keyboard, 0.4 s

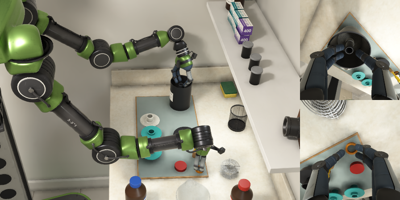R 216 1261 1079, 0 100 0, -34 0 -94, 24, tips 0 -21 146, 12 20 147, -12 20 147. L 156 1153 1487, -3 100 0, 65 2 -76, 28, tips 0 22 145, 12 -22 147, -12 -23 147. Base. Camera 1304, 0 65 76, 100 -1 0

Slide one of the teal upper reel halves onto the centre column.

L> a20 r30 s31 k1 q1 l3 z2 thumb 0 3 0 index 0 -1 0
